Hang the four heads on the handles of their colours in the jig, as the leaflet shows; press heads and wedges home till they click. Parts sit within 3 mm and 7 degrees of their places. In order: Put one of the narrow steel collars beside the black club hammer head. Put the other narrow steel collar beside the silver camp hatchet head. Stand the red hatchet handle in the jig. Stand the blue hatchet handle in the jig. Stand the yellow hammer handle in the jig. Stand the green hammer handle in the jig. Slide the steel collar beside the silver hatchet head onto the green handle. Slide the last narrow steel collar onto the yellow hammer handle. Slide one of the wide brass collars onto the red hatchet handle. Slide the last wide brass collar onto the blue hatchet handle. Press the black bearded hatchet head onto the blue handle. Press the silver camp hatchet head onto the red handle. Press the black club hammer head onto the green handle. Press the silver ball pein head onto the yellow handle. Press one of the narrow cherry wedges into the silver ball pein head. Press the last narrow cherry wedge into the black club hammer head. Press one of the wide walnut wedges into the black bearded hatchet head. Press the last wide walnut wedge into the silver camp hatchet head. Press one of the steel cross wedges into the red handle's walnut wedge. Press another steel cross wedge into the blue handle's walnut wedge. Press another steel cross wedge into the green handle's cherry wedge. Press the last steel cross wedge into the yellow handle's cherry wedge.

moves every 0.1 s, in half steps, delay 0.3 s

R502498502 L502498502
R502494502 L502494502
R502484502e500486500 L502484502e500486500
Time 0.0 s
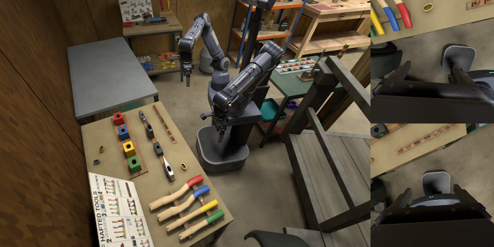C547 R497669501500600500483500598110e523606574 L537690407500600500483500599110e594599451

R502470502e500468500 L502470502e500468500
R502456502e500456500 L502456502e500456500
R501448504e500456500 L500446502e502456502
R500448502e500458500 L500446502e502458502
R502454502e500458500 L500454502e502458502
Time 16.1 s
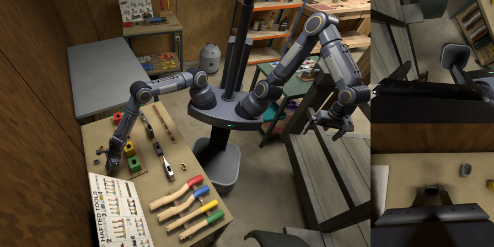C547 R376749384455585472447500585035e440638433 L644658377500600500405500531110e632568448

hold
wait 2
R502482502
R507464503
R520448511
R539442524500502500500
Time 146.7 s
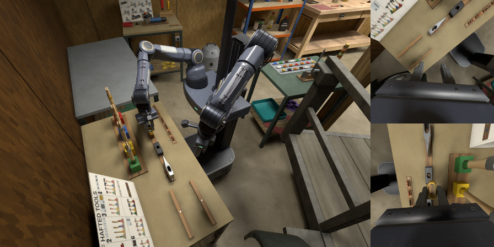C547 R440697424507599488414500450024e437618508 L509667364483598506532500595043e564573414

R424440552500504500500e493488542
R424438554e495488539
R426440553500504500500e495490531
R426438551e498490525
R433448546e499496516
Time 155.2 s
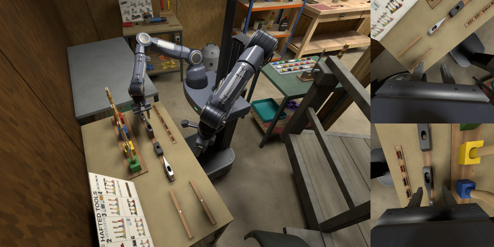C547 R430714454502600495411500455049e431620526 L509667364483598505532500595043e564573414

Re498504500
hold
hold
R500498502500500502500
hold
hold
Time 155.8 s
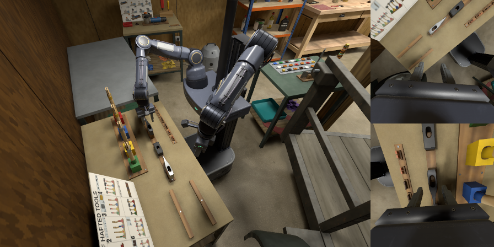C547 R433719454503600496411500455049e431621525 L509667364483598505532500595043e564573414

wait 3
R500500502
hold
hold
R500498502
hold
R500500502
R500512502
R500526502
R500538500
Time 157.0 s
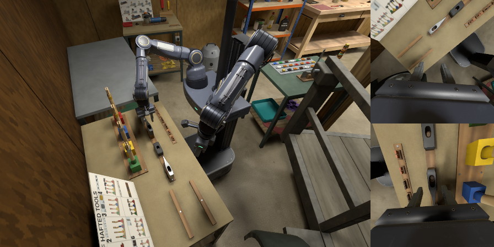C547 R433719454502600496411500455049e431621525 L509667364483598505532500595043e564573414

R502542500
R502540502
R500534502
R500534502
R500534502e495528495
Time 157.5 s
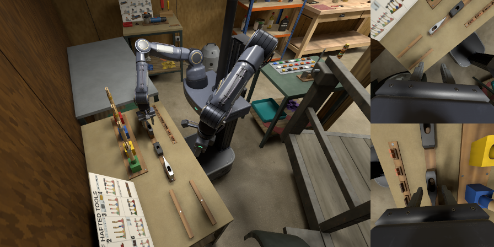C547 R433729454502600496411500455049e430627522 L509667364483598505532500595043e564573414

R502528502
R502522502
R500512502
R500504502
hold
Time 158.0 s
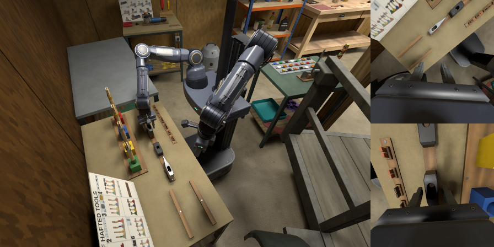C547 R433737454502600496411500455049e429633520 L509667364483598505532500595043e564573414

hold
R500498502500502500460
R500498502500502500460
R500498502498500500460
hold
R500500502500500500460
R500500502
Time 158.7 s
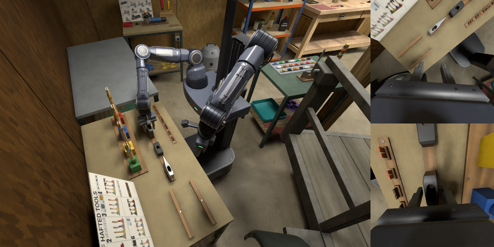C547 R433738454502600496410500456048e429633520 L509667364483598505532500595043e564573414

hold
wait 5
R500482502
R500464502
R500446500
R500432502
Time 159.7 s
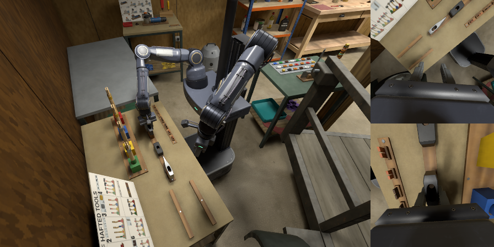C547 R433738454502600496410500456027e429632520 L509667364483598505532500595043e564573414

R492418501e506462521
R482408501
R466402502
R452398502502500502500
R443400502
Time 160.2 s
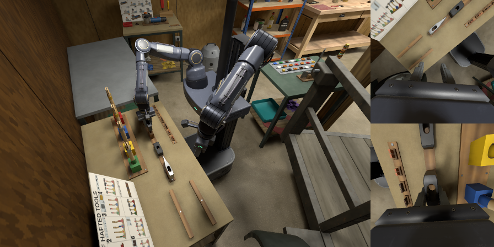C547 R431722454502600496410500456027e430623525 L509667364483598505532500595043e564573415

R441400500502500502500
R441404502502500502500e507482503
R441402502502500502500
R440402502502500502500
R443404502502500502500
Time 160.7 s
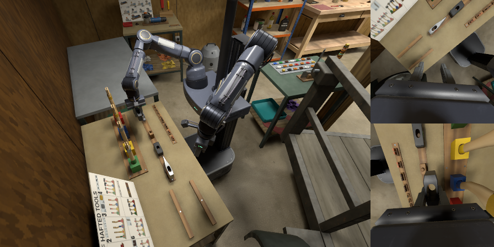C547 R418697454502600497410500456027e433613529 L509667364483598505532500595043e564573415

R449414501503500504500
R456422501
R470444501
R478460504
R490478504
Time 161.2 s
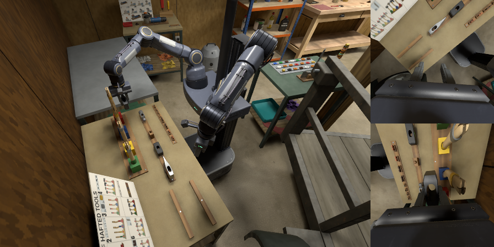C547 R404675455501600499410500456027e436610527 L509667364483598505532500595043e564573415

hold
hold
hold
hold
R500494502502500502500
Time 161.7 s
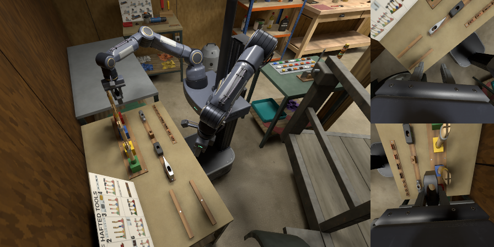C547 R399668455500600499410500456027e437609524 L509667364483598505532500595043e564573415

hold
hold
R503492504
hold
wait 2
R489494496
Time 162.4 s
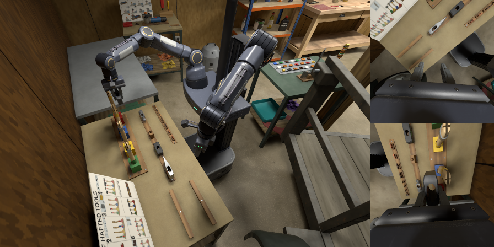C547 R399668455500600500410500456027e437609523 L509667364483598505532500595043e564573415

R476496488
R468496481
R466496479502498502500
R469500483
R474504488
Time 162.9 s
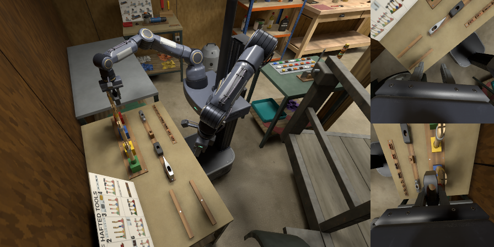C547 R395668453500600500410500455027e437610521 L509667364483598505532500595043e564573415

R485508494
R496508499
R501508504
R501506506
R501506504
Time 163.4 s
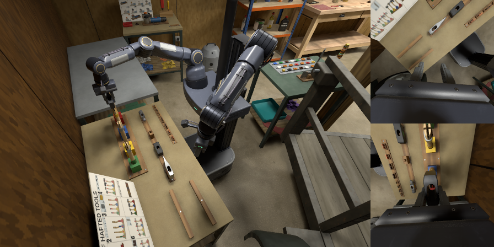C547 R388671448500600501411500455027e437617510 L509667364483598505532500595043e564573415

R503504504
R505500503
hold
hold
hold
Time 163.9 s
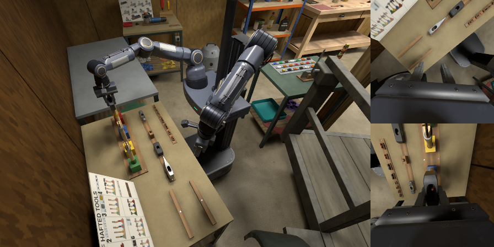C547 R388674449500600501411500455027e436618511 L509667364483598505532500595043e564573415

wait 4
R503496504
R503500504
R503504504
R501506504
R501506506500500500500
R503504506
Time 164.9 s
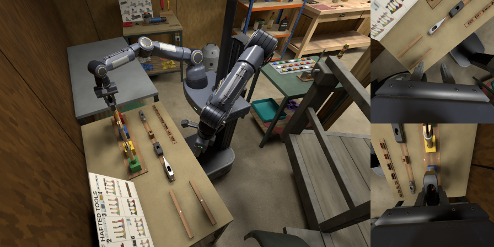C547 R388675449499600501411500455027e436618511 L509667364483598505532500595043e564573415

R503504504
R503504504e494514501
R501506504e494516503
R501506504e498510500
R503506504500500500500e500504500
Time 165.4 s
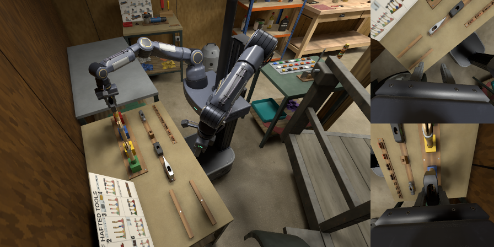C547 R388678449500600501411500455027e435620512 L509667364483598505532500595043e564573415

R503504504e500504500
R503504504e500504500
R503504504e500506500
R501506504500500500500e500506500
R501506504e500504498
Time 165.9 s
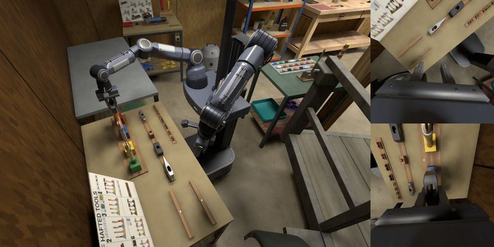C547 R388681449500600500411500455027e434621513 L509667364483598505532500595043e564573415

R501506506e500504498
R503504504e500504498
R503506504e500508498
R501510504e499508496
R501516504e500508498
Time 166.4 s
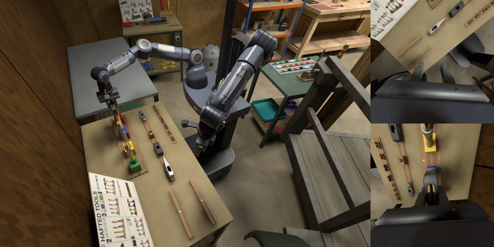C547 R388684449500600500411500455027e433622514 L509667364483598505532500595043e564573415

R501520504e498510498
R501524504e498514500
R501530506e496514501
R501532506e496514501
R501538504e496514501
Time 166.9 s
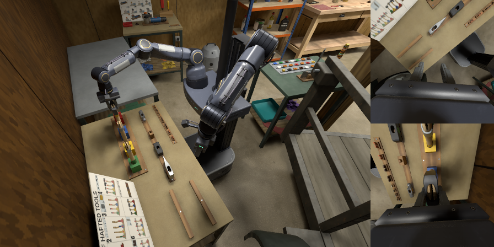C547 R388684449500600499411499455027e433623514 L509667364483598505532500595043e564573414

R501496504
hold
hold
hold
hold
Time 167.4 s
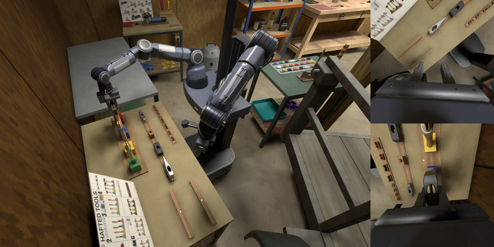C547 R388684449500600500411500455027e434623513 L509667364484598506532500595043e564573414

R501496504
R502494502
hold
R503494504
hold
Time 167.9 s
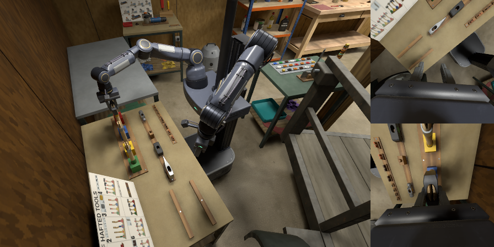C547 R388684449500600500411500455027e434622514 L509667364483598505532500595043e564573415

hold
R502494502
hold
hold
hold
R503498504500500500522
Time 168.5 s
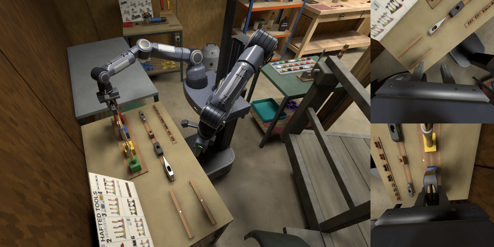C547 R388684449500600500411500455027e434622514 L509667364483598505532500595043e564573415

hold
hold
hold
hold
hold
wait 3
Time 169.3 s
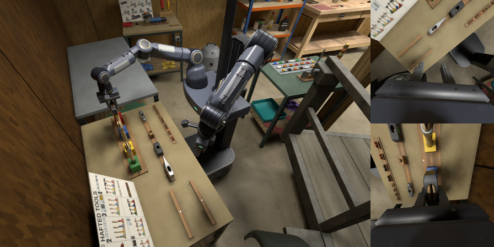C547 R388684449500600500411500455027e434622514 L509667364483598505532500595043e564573414

hold
hold
hold
hold
R501482504
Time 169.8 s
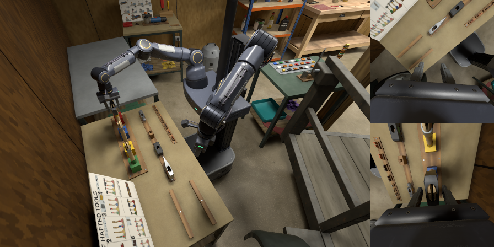C547 R388684449500600500411500455049e434622513 L509667364483598505532500595043e564573414

R501464506
R503442504
R504426501
R509412494498502498500
R522404484
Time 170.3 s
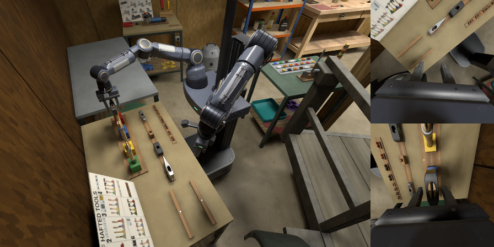C547 R388679450500600500411500455049e435619513 L509667364483598505532500595043e564573414

R545426468495500497500
R565456450493498497500
R573500443493500497500
R577534438491500495500e499506496
R575554441491500495500e491518497
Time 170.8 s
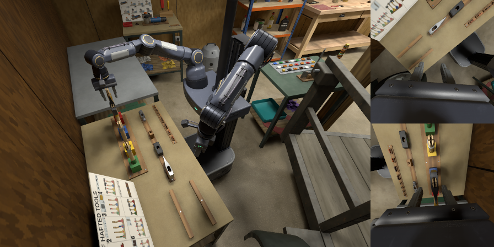C547 R395658444501600497411500455049e441612507 L509667364483598505532500595043e564573414

R570562445491500495500
R570564445491500495500
R568564448491500495500
R570566445493500495500
R568562446493500497500
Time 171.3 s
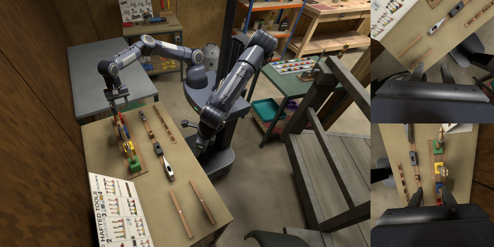C547 R414669427505599490411500455049e440615506 L509667364483598505532500595043e564573414

R570564445491500497500
R568562448491500495500
R568562448491500495500e510538462
R566562448491500497500e513540457
R568562446491500497500e517542457
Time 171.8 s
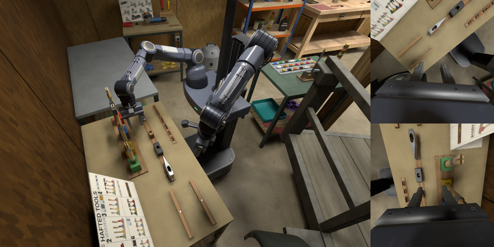C547 R432687412508598484411500455049e442622497 L509667364483598505532500595043e564573414

R568562446491500495500
R568562446493500495500
R568564448493500497500
R566562448491500497500
R564560448491500495500
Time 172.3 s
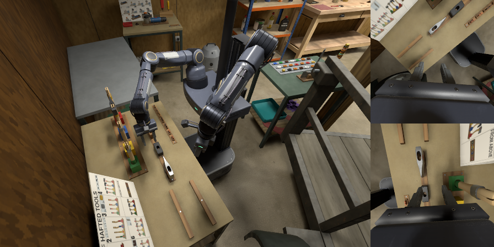C547 R450705396512597477411500455049e447633485 L509667364483598505532500595043e564572414

R561556453491500497500
R552546461493500497500
R538534471
R525522480496502499500
R514510489
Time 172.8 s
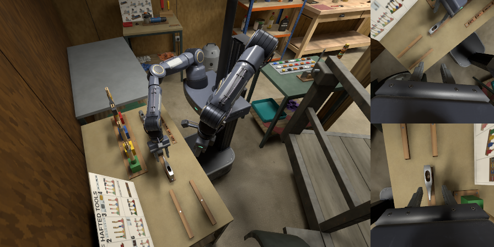C547 R466721382515595471411500455049e457644474 L509667364483598505532500595043e564572414

R504502499
hold
hold
hold
hold
hold
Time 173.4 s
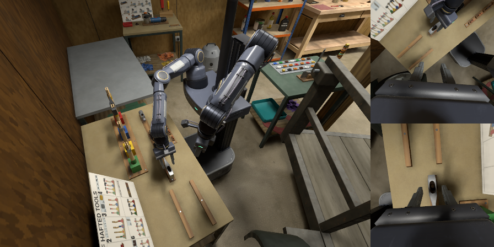C547 R471726378515594469410500456049e460647471 L509667364483598505532500595043e564572414

R501512504
R500526502
R500538502500498500500
R502540502
R503538504e508536497
R503536504
R498534502
